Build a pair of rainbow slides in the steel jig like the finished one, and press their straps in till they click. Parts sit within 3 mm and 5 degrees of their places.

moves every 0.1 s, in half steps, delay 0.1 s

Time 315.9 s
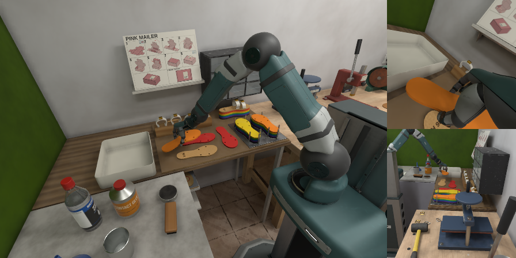C532 R464637443483599499437490577028t515517624i515575625m506545562e540526383

R377460471530444484500
R377464471532444483500
R377468471532446483500
R377472471533446484500
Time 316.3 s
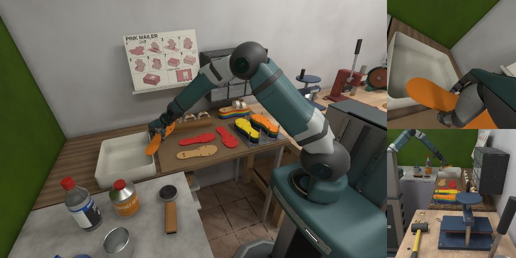C532 R438629439494598517410487542028t516517624i515575625m506545562e530532380

R376474469534446486500
R378474468536448485500
R379476470537448486500
R383480472536450489500
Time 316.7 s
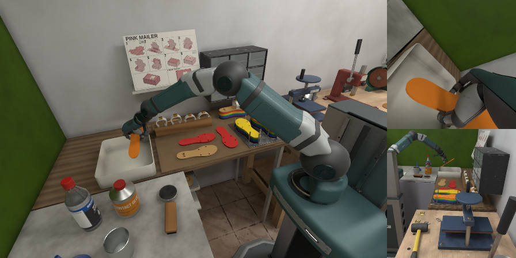C532 R412623434494592540400493501027t516517624i515575625m506545562e518545379

R405486476530460491500
R431490482523472494500
R463492489510486498500
R488498496503496500500
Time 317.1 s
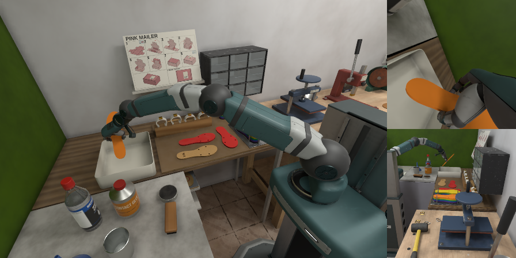C532 R397621430489584553402500479027t516517624i515574625m506545562e510558378

hold
R500500500501500502500
hold
hold
B497500500
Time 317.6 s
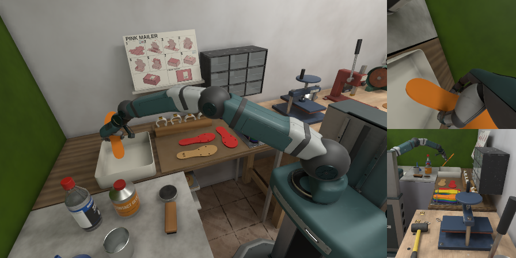C532 R397621430488584553402500479027t516517624i515574625m506545562e510558377

B492500500
R503498500 B485500500
B478500501
B472500501
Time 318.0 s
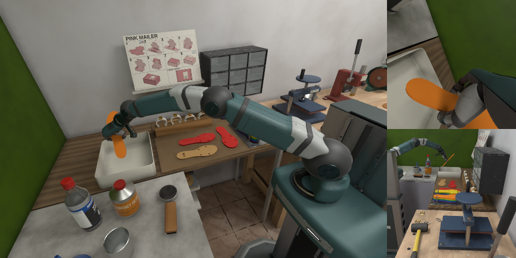C532 R401621432489584553402500479027t516517624i515574625m506545562e516557380

B467500502
B461500502
B456500502
B451500501
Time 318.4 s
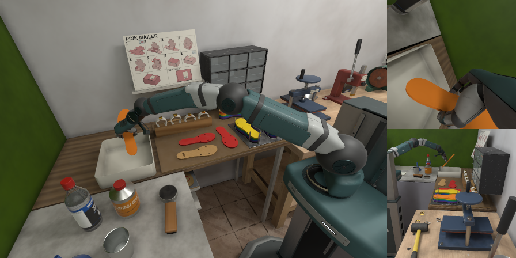C532 R415621436489584553402500479027t516517624i515574625m506545562e531557384

B446500501
B442500501
B438500500
B434500500
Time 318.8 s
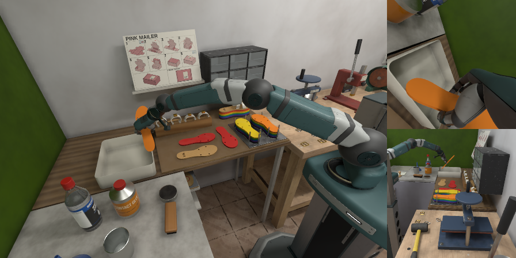C532 R438621443488584553402500479027t516517624i515574625m506545562e554557391

B432500500
B430500500
B428500500
B426500500
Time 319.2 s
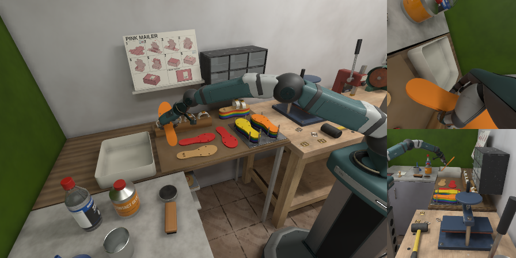C532 R466621451488584553402500479027t516517624i515574625m506545562e583557399

B425500500
B425500499
B426500499
B426500500
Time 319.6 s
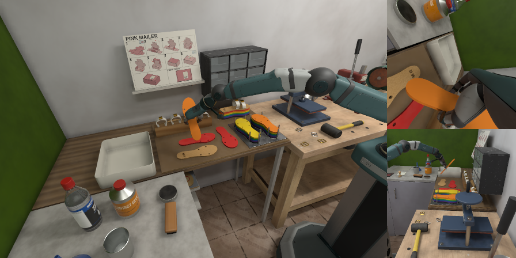C532 R497621461488584553402500479027t516517624i515574625m506545562e614557408

B427500500
B429500500
B432500500
B435500500
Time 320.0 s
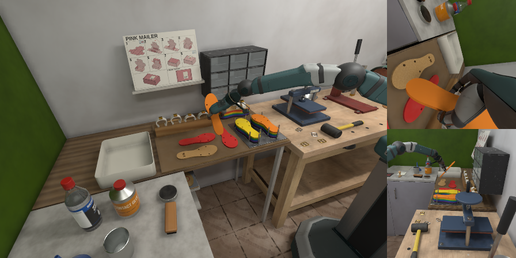C532 R527621469488584553402500479027t516517624i515574625m506545562e643557417

B438500500
B442500500
B446500500
B451500500
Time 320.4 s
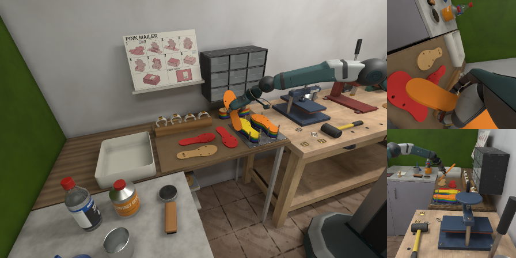C532 R552621477488584553402500479027t516517624i515574625m506545562e667557424

B455500500
B461500500
B467500499
B473500499
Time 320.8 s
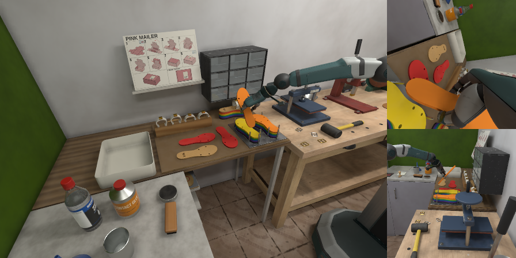C532 R570621482488584553402500479027t516517624i515574625m506545562e684557429

B478500500
Rt499510499 B484500500
B491500500
hold
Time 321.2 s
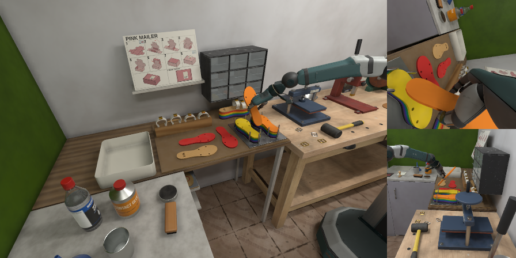C532 R578621484488584553402500479027t515517624i515574625m506545562e691557431

hold
hold
hold
hold
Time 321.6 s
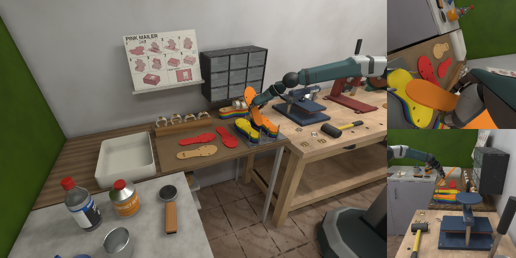C532 R578621484488584553402500479027t514518624i515574625m506545562e691557431

hold
hold
R495506496494504499500
R489516491489506498500
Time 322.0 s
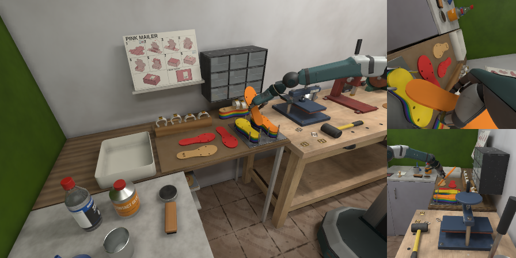C532 R578621484489584553402500479027t514518624i515574625m506545562e690559431

R482524485486508498500
R482528485486510498500
R489528491
R498530497497502500500t501509499
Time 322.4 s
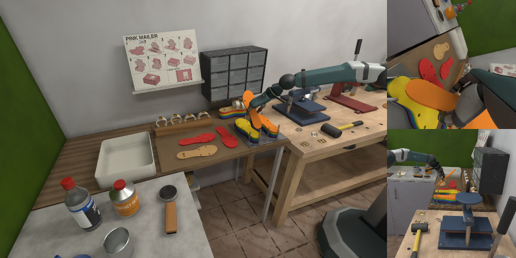C532 R575626481493589545401500486027t514518624i515574625m506545562e687568431

R502540499
R500546500
R497542507503498500500
R495532511507496503500
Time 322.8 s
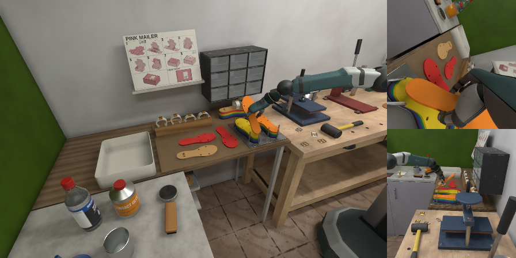C532 R575635481494589544401500486027t515517624i515574625m506545562e686572432

R496538515511492502500
R498554514514490502500
R499564508
R498562501503498500500
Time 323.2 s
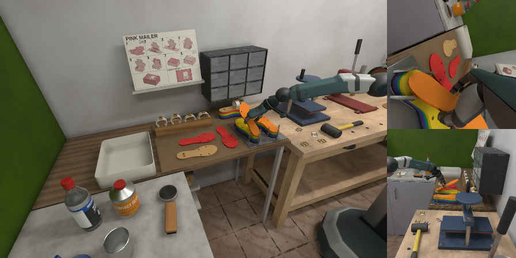C532 R574645484490586551402500480027t515517624i515574625m506545562e685577433

R500542500
R500522500t501507499i501493499
Rt500503500i500498500
Rt500499500i500501500
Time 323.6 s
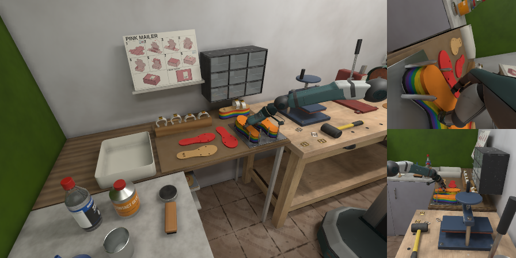C532 R573652484489585551402500480027t515517624i515574625m506545562e685581433

Rt500497500i500503500
Rt500495500i501506500
Rt500489500i501515500m500499505
Rt500491500i500514500m500499506
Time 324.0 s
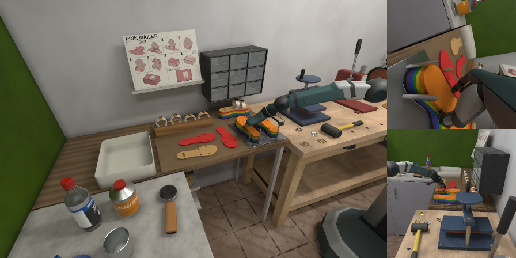C532 R573653484489585551402500480034t515513624i515579625m506545563e685582433

Rt500495500i500509500m500501507
Ri500501500m500500506
Ri500498500m500500505
Rm500499504
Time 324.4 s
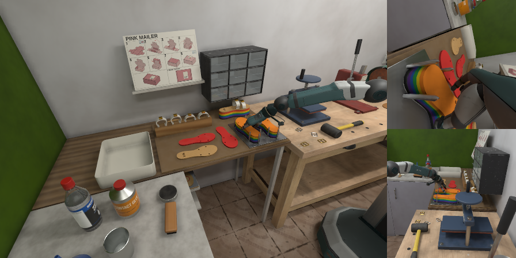C532 R574652485490585551402500480046t515505624i515589625m506544571e685582433

hold
hold
hold
R502480499t500489500i500511500
R505462497497502500500t500484499i500516499
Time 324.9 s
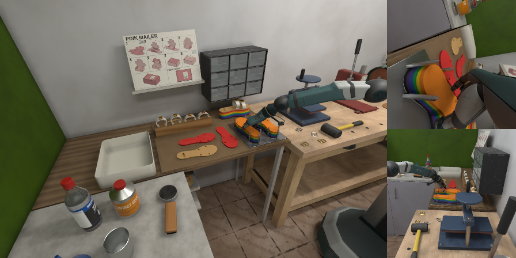C532 R574651484490585551402500480049t515503625i515591625m506543574e685580433

R521454485477520499500
R541456471458538495500
R551462464449550494500
R554470462448556492500
